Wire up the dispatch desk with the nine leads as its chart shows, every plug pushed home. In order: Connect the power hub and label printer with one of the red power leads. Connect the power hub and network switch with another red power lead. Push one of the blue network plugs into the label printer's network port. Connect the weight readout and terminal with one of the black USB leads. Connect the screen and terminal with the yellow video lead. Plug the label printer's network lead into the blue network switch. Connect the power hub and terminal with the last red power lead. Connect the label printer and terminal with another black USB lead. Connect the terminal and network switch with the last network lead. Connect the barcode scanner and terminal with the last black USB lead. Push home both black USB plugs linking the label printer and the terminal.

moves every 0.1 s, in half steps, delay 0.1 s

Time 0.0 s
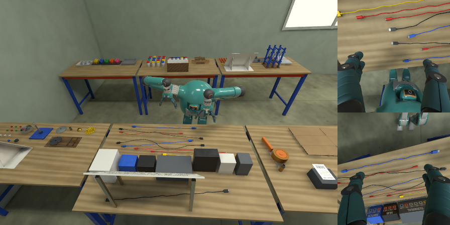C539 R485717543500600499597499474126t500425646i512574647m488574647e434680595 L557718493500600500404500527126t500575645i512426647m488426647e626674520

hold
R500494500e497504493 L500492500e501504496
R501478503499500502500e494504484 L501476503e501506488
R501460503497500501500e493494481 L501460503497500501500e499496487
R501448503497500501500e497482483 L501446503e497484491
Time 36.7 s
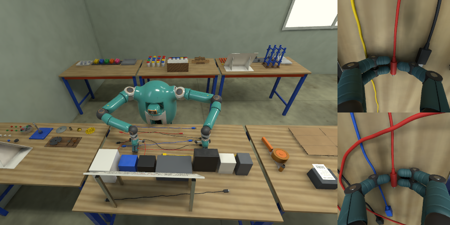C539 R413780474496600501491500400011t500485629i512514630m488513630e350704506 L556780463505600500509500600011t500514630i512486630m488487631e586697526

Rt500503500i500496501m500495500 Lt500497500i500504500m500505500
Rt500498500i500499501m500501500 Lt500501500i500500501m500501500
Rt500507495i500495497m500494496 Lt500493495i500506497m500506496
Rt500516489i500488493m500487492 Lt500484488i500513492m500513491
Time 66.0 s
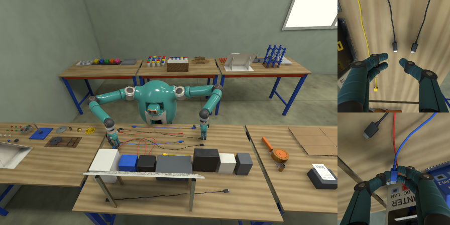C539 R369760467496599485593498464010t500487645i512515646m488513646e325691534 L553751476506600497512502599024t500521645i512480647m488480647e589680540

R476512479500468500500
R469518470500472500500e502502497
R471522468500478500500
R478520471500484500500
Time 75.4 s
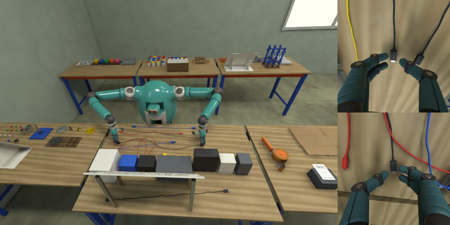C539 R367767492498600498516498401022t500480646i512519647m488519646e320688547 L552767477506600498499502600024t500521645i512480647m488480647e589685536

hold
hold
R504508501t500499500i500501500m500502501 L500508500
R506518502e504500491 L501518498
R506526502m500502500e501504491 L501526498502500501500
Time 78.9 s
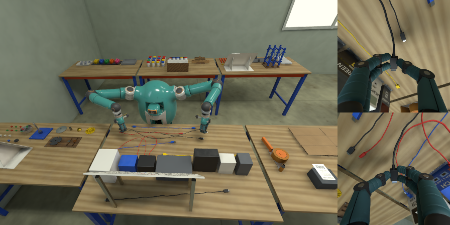C539 R387740497500600497570498429012t500486644i512515646m488515646e324680539 L557740483503600495570502572011t500514644i512486646m488486646e590673553

R531482508500470500500 L507482512500536500500
R531480508500470500500 L508480510500536500500
R531480508501470498500 L508480510500536500500
R529480507501470498500 L509482511500536500500
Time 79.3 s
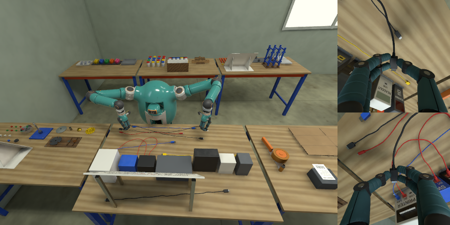C539 R394735499501600497586498449012t500486644i512515646m488515646e327679535 L559735486501600494588502547011t500514644i512486646m488486646e590670557

R529482507500470500500 L508482513500536500500
R531482508500470500500 L508482513502536501500
R531480508500470500500 L508482510501536498500e501502513
R529480507500470500500 L508482510500536500500
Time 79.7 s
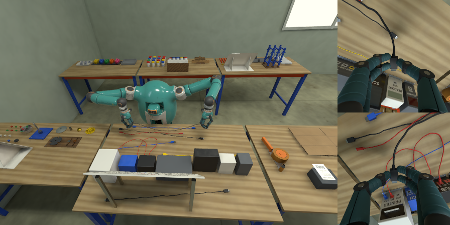C539 R401731501501600497595498470012t500486644i512515646m488515646e330678530 L560731488500600494598502521011t500514644i512486646m488486646e589669561

R527482506500472500500 L508482510500534500500
R524484507500476500500 L508484510500530500500
R520488506500480500500 L506488506500524500500
R517490504500484500500 L504490505500518500500
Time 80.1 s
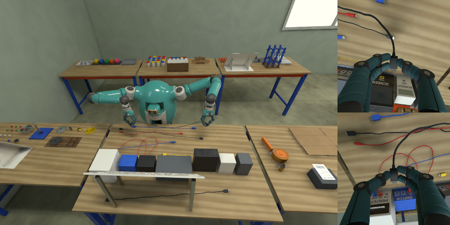C539 R406728502502600497599498488012t500486644i512515646m488515646e334677525 L562728490498600494600502498011t500514644i512486646m488486646e589669564

L503494502500510500500
L502498501
Lt500470483i500527486
hold
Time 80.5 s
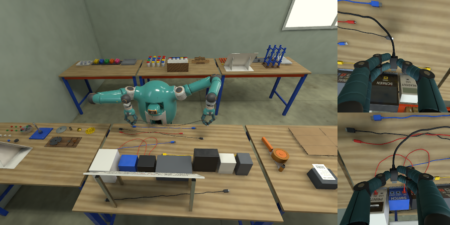C539 R407727502502600497600498492012t500486644i512515646m488515646e334677524 L562727491498600494600502494011t500514644i512486646m488486646e589669565

hold
R502500501500498500500 B500502500
B500506500
B501512500
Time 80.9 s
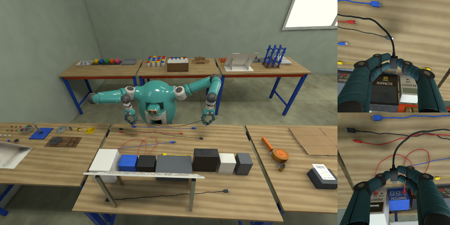C539 R408727503502600497600498492012t500486644i512515646m488515646e335677524 L563727491498600494600502494011t500514644i512486646m488486646e590669565

L503502499 B501517499
B501522499
B501526499
B502529499
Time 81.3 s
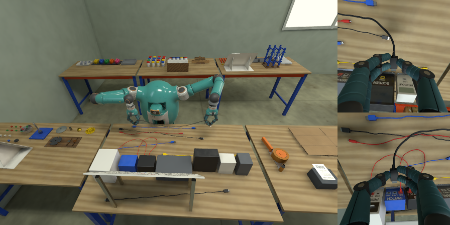C539 R417727501502600497600498492012t500486644i512515646m488515646e344677523 L572727489498600494600502494011t500514644i512486646m488486646e599669563

B502532499
B502534499
B502536499
B502536499
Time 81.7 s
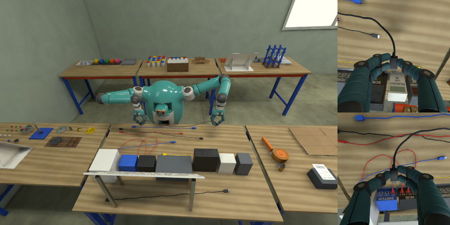C539 R432727499502600497600498492012t500486644i512515646m488515646e359677521 L586727487498600494600502493011t500514644i512486646m488486646e614669561

B502536499
B502535499
B501534499
B501531500
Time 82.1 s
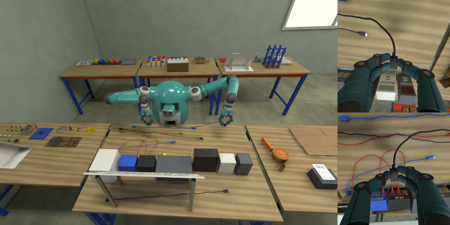C539 R445727498502600497600498492012t500486644i512515646m488515646e374677520 L600727485498600494600502493011t500514644i512486646m488486646e629669558

B502528500
B502524499
B501520499
B500516499
